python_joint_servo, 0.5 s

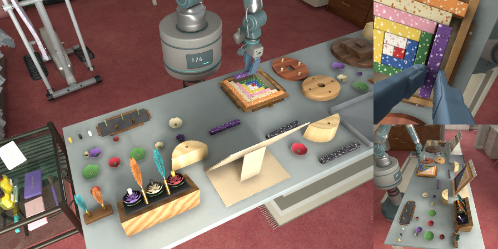R joints -26 30 131 -3 19 -70, 391 153 53, 1 1 -100, -99 -15 -1, 17. Torso joints 161. Base. Camera 1384 -395 860, -67 15 -73, 27 96 -5
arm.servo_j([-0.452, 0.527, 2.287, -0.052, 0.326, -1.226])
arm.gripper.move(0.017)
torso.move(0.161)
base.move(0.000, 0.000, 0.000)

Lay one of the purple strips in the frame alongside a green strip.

arm.servo_j([-0.462, 0.575, 2.290, -0.063, 0.274, -1.203])
arm.gripper.move(0.013)
